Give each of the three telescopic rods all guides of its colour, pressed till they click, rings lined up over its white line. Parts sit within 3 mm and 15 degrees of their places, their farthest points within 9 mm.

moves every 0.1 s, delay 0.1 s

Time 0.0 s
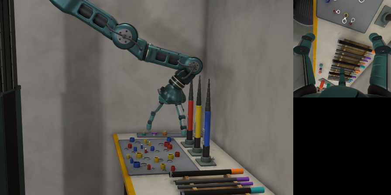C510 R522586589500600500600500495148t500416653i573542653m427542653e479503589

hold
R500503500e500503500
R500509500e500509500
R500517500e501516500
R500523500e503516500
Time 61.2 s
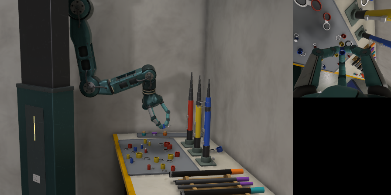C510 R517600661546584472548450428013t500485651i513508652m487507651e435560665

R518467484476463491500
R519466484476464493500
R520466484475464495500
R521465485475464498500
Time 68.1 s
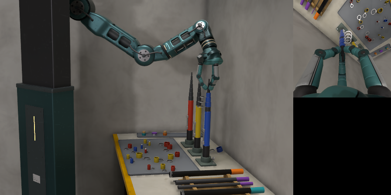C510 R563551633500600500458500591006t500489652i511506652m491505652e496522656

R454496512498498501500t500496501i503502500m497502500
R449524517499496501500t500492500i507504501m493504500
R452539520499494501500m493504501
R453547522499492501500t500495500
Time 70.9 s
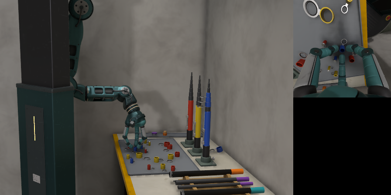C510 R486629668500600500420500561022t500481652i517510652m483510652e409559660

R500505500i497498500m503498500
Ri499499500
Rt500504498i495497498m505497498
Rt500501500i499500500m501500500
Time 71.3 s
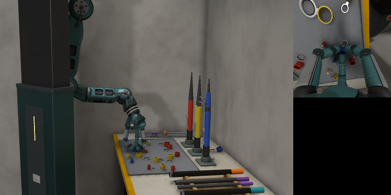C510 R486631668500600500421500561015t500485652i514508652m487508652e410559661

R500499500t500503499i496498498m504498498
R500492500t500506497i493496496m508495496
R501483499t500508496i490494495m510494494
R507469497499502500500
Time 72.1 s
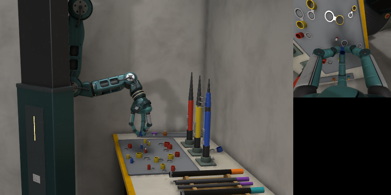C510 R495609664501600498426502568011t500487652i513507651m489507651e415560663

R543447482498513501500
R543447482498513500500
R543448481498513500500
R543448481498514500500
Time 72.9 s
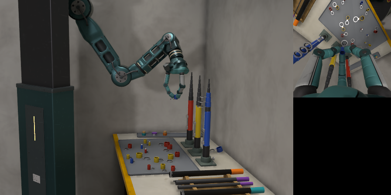C510 R533563647498600493460506591011t500487652i513507651m489507651e470548667

R543450480498516499500
R543454480499517498500
R541460481501518498500
R536472482504519497500
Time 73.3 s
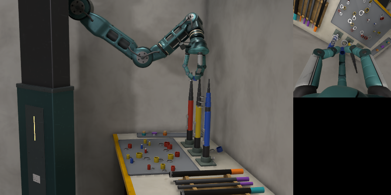C510 R551542639497600492484507598011t500487652i513507651m489507651e493526663

R529485483505520496500
R518499489505515497500
R507507495503508498500
R501508499
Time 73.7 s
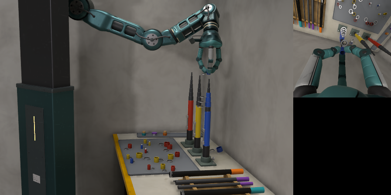C510 R562537633499600500509501600011t500487652i513507651m489507651e504507657

R500505501
hold
hold
hold
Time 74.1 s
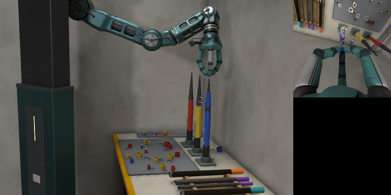C510 R562539633500600500510500600011t500487652i513507651m489507651e504508657

R500505500t500506498i492495496m507496497
R500511500t500504498i494496497m505497498
R499519500t500503499i496497498m504498499
R499524500i497498498m503498498
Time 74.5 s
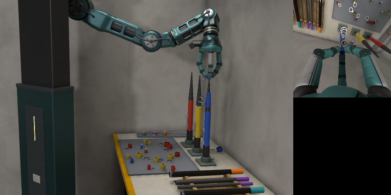C510 R562542633500600500509500600011t500487652i513507651m488507652e503509657

R500523500t500502499i498498499
R500519500m502498499
R500515500i498498499m502499499
R500513500t500501499i498499499m501499499
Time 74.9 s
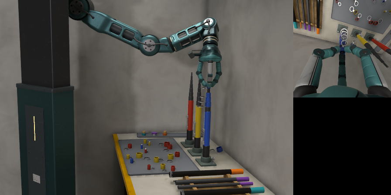C510 R562551633500600500510500600012t500486652i513508652m488507652e501513657

R500509500t500501500i499500500m501500500
R499505500t500499500i501500500m500500499
Rt500499500i501501500m499500500
R500498500t500498500i502501500m498501500
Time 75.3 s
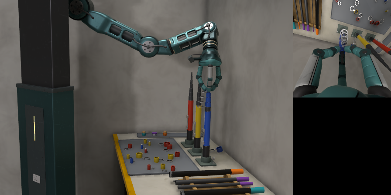C510 R562555633500600500510500600014t500485652i514508652m487508652e500514657

R500493500t500497500i503502500m498501500
R500488501t500496500m497502500
R500490501t500496500
R500494500t500503501i498499501m502499501
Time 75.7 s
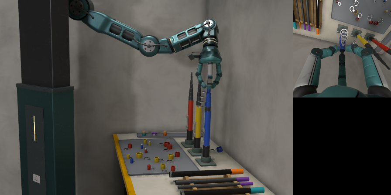C510 R562552633500600500510500600020t500482652i517510652m484509652e501514657

R500497500i497498501
R500497500t500505500m504498500
Rt500506500i495497500m505497500
Rt500506500i495497500m505497500
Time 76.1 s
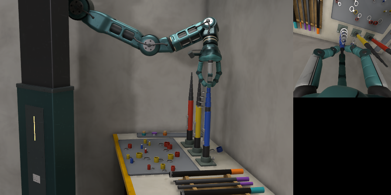C510 R562550633500600500510500600014t500485653i514508653m487508653e501513657

Rt500506500i495497500m505497500
Ri495497500m505497500
Rt500501499i494497499m501499499
R500503500t500504497i496498497m504498497
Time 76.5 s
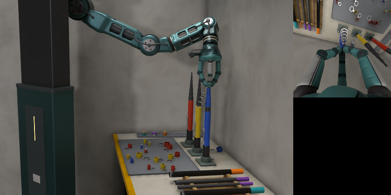C510 R562550633500600500510500600005t500490654i510506654m490505654e501513657

R500505500t500505498
R500508500t500504498
R500512500
R500515501
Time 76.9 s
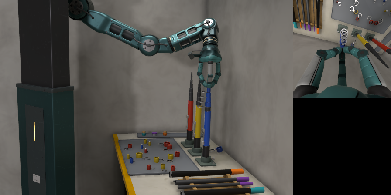C510 R562552633500600500510500600004t500490653i509505652m491505652e501513657

R500519501
R500522501
R500524500
R500524500501500503500
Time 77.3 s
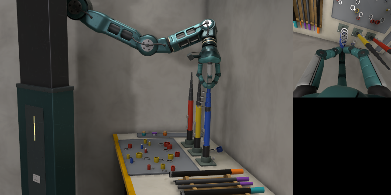C510 R562552633502600499510501600004t500490652i509505651m491505651e501513657

hold
hold
R500504501t500507497i493496498m507496498
R500485501t500506498
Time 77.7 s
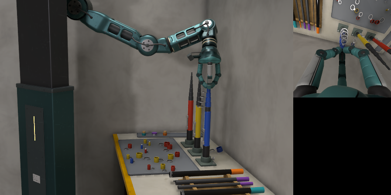C510 R562552633502600500510500600004t500490652i509505651m491505651e501513657

R497469502499498501500t500502499i498499499m503498499
R489460504497495498500t500499500i501500499m500500499
R475474505495492496500t500497500i502501499m497502500
R464496504493491496500t500495500i504503500m496502499
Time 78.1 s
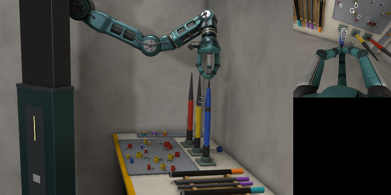C510 R560541634502600497505503600003t500491652i508505651m492505651e501513658

R457520500494494496500t500491500i508504501m492504501
R454537496496499496500m494503501
R452547494499505497500i504502501
R451551493501509498500i502501501m498501501
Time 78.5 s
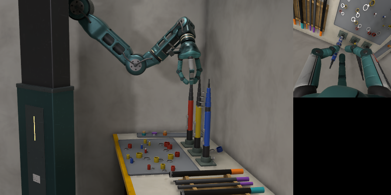C510 R541551633509599490499510599019t500482652i516509652m485509652e487534660

R451552493502512498500
R452553494503515498500
R454553494504518498500
R455554494505520499500
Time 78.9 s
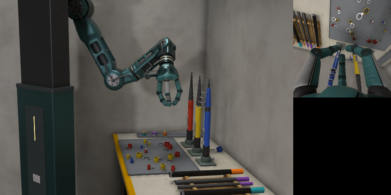C510 R520574630512599492520506598021t500481652i517510653m484509653e464551660

R455554494505521500500
R455554495505523501500
R455553496505525502500
R457552496505526503500
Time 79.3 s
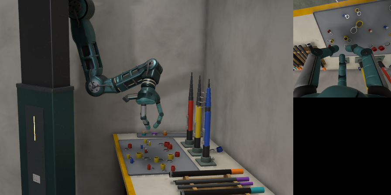C510 R500597628510599496551498586021t500481652i517510653m484509653e444558661

R463549498504524505500
R471542499503521506500
R482531500502515505500
R490521500501509503500
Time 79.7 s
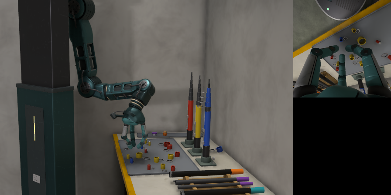C510 R485617627502600500577499564021t500481652i517510653m484509653e435560661

R496512500
R499506500500501501500
R501503500
R501501500
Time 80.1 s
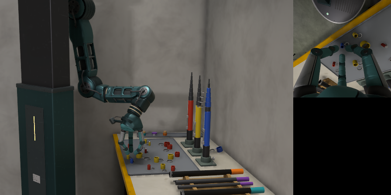C510 R483622627500600500580500560021t500481652i517510653m484509653e436559661

hold
hold
R500503500
R500508500
R500514500500501500500
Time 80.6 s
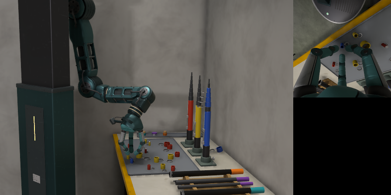C510 R483623627500600500580500560021t500481652i517510653m484509653e436559661

R501518500t500503500i497499500m503498500
R501515500t500505500i496497500m505497500
R500510500t500505500
Rt500502499i497498498m503498498
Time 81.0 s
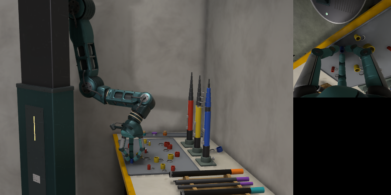C510 R483629627499600500581500559017t500483652i515509653m486508653e437559660

R500501500t500505498i493496497m507496496
Rt500501499i498499499m502499499
Rt500504499i495497498m505497498
R500499500t500507497i491495495m509495495
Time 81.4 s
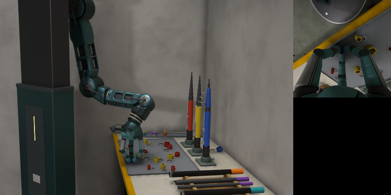C510 R483631627500600500581500559010t500486652i512507652m489506652e437559660

R500493500t500508496i490494494m511494494
R501484500500499499500
R507471499500493498500
R515459499500486497500t500507497
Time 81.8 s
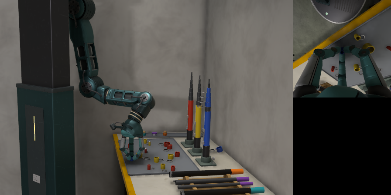C510 R484627627500600500580500559008t500487651i511506651m490506651e437559661

R527451500500478496500
R536447500500472496500
R541446500500470498500
R543446501500470499500
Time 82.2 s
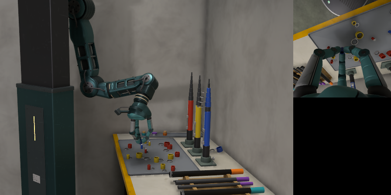C510 R494607627506600501558496581008t500487652i511506651m490506651e439559660

R544446502500469500500
R544447502500469501500
R543448502500470501500
R544447503500469501500
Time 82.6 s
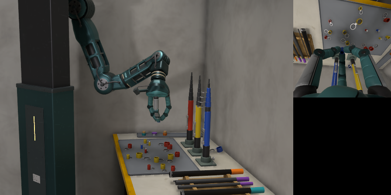C510 R513583628505600503517496599008t500487652i511506651m490506651e456554657

R544448503499469501500
R544448503499469501500
R544448504499469501500
R544450504498469500500
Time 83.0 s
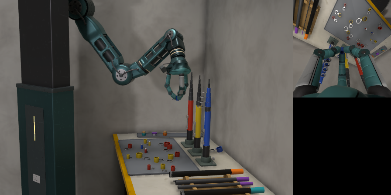C510 R533560629501600504470497595008t500487652i511506651m490506651e476543654

R545453504498469499500
R544458505498470499500
R539472506499473499500
R533486507500478499500
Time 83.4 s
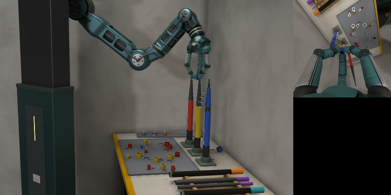C510 R552540631499600501430499572008t500487652i511506651m490506651e492526652

R521499505500487499500
R509507503500495499500
R501509501
R499506500500500499500
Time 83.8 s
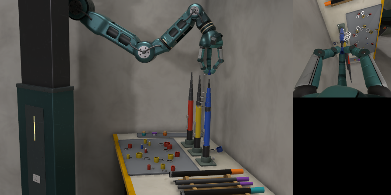C510 R562537633499600500416499555008t500487652i511506651m490506651e496520652

hold
hold
hold
R500504500t500506498i493496497m507496497
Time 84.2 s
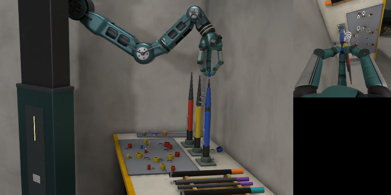C510 R562539633500600500416500555008t500487652i511506651m490506651e496521652

R500507501t500504498i495497498m506497498
R499511501t500503498i496498498m505497498
R499515500t500503499m504498498
R500515500t500502499i497498499
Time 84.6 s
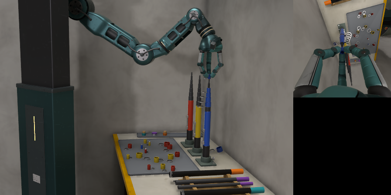C510 R562542633500600500416500555009t500487652i511507652m490506652e495523652

R500513500m503498498
R500512500i498499499
R500511500t500502499i498499499m502499499
R500507500t500501500i499500500m501499500
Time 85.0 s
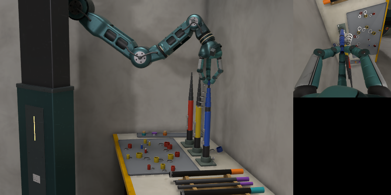C510 R562548633500600500416500555009t500487652i512507652m489506652e493526653

R499504500t500499500i501500500m499500500
R499501500t500498500i501501500
R500498500t500498500i502501500m498501500
R500493500t500497500i503502500m498501500
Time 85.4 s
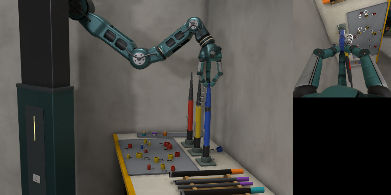C510 R562550633500600500416500555012t500485652i512507652m488507652e492527653

R500489500t500497500m497502500
R500490500t500497500i502501500m496502500
R500494500t500503500i498499500m503498500
R500497500t500505500i496498500
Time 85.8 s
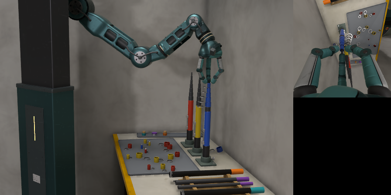C510 R562546633500600500416500555018t500482652i515509652m486508652e493525653

R500497500
Rt500505500i496498500m505497500
Rt500504500i496498500m504497500
Rt500504500i496498500m505497500
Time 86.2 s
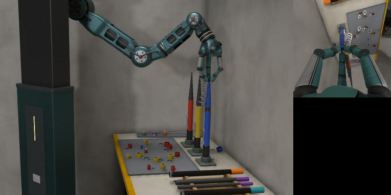C510 R562545633500600500416500555009t500487652i512507652m490506653e493525653

Rt500505500i496497500m503498500
Rt500499500i496497500m500500499
R500502500t500501499i499499499m503498498
R500505500t500503498i497498498m505497497
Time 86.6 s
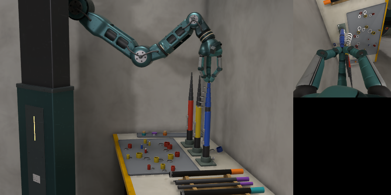C510 R562545633500600500416500555002t500490653i508505653m492505654e493524653

R500508500i498499498
R500511500
R500514500
R500518499m503498499
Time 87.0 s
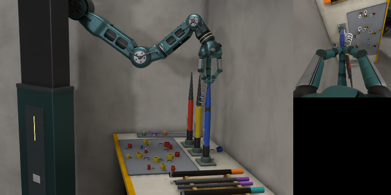C510 R562547633501600500416501555001t500491652i508505652m493504652e493525653

R500521499i497498499m504498499
R500524499
hold
hold
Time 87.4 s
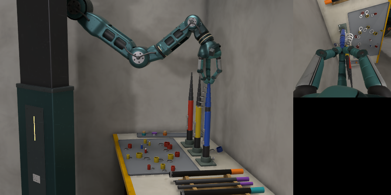C510 R562547634503600499416503555001t500490652i508505652m494504651e492526653

R501504499t500504499i496497499m505497499
R498486500t500504498i495497498m505497498
R486478508500506501500t500502499i499499499m502499499
R469479519499513498500t500500499i501500499m500500498
